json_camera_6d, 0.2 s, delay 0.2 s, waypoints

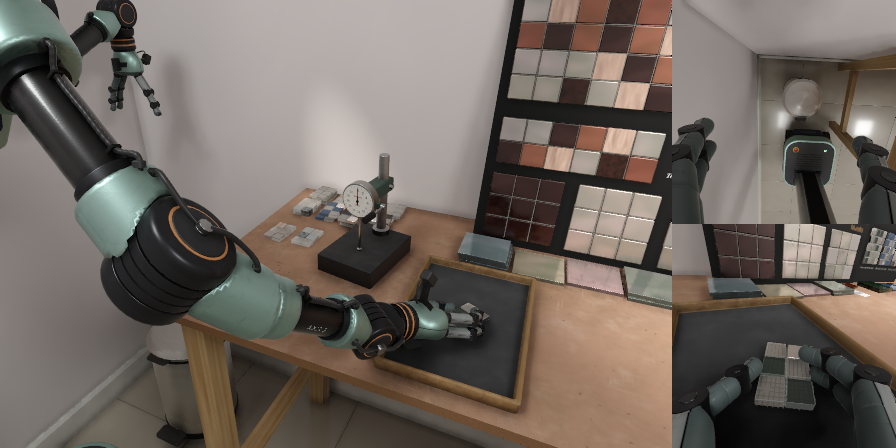R 221 159 808, 77 5 64, 62 21 -76, 39, tips 0 -29 145, 12 22 145, -12 32 147. L -546 -318 1246, 0 88 47, 91 20 -37, 126, tips 0 75 145, 12 -74 147, -12 -74 147. Camera 544, 0 -88 -47
{"right": {"position": [0.221, 0.159, 0.808], "rotation": [0.169, -0.977, -0.130, 0.619, 0.207, -0.758], "gripper": 0.039, "thumb": [0.000, -0.029, 0.145], "index": [0.012, 0.022, 0.145], "middle": [-0.012, 0.032, 0.147]}, "left": {"position": [-0.546, -0.318, 1.246], "rotation": [0.419, -0.425, 0.802, 0.908, 0.198, -0.369], "gripper": 0.126, "thumb": [0.000, 0.075, 0.145], "index": [0.012, -0.074, 0.147], "middle": [-0.012, -0.074, 0.147]}}

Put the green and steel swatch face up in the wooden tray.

{"right": {"position": [0.227, 0.129, 0.796], "rotation": [0.168, -0.977, -0.130, 0.619, 0.207, -0.758], "gripper": 0.060, "thumb": [0.000, -0.043, 0.145], "index": [0.012, 0.039, 0.146], "middle": [-0.012, 0.044, 0.147]}, "left": {"position": [-0.546, -0.318, 1.247], "rotation": [0.419, -0.426, 0.802, 0.908, 0.197, -0.370], "gripper": 0.126, "thumb": [0.000, 0.075, 0.145], "index": [0.012, -0.074, 0.147], "middle": [-0.012, -0.074, 0.147]}}
